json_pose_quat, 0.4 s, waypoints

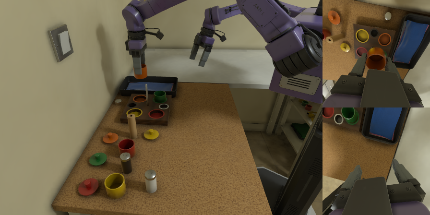R 494 58 164, 17 26 -95, 84 -55 0, 92. L 590 364 202, -1 0 -100, 50 -86 -1, 55. Base. Camera 8 932 532, 54 -64 -55, -78 -63 -3
{"right": {"position": [0.494, 0.058, 0.164], "rotation": [0.076, -0.868, -0.471, -0.141], "gripper": 0.092}, "left": {"position": [0.590, 0.364, 0.202], "rotation": [0.002, -0.966, -0.260, 0.003], "gripper": 0.055}, "base": [0.000, 0.000, 0.000]}

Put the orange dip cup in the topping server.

{"right": {"position": [0.494, 0.058, 0.163]}, "left": {"position": [0.630, 0.342, 0.162], "rotation": [0.001, -0.968, -0.249, 0.001], "gripper": 0.053}}
